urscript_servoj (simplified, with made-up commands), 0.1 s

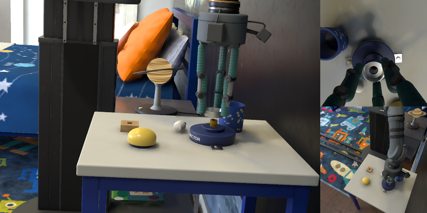R joints -40 5 67 73 -12 46 74, 554 365 73, 0 0 -100, 78 62 1, 40. Torso joints 809. Camera 1524 187 308, -97 6 -24, 5 100 7
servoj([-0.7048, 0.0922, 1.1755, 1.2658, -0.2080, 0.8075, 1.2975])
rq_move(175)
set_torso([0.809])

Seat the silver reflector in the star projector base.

servoj([-0.7056, 0.0909, 1.1881, 1.2582, -0.2070, 0.8018, 1.3005])
rq_move(186)
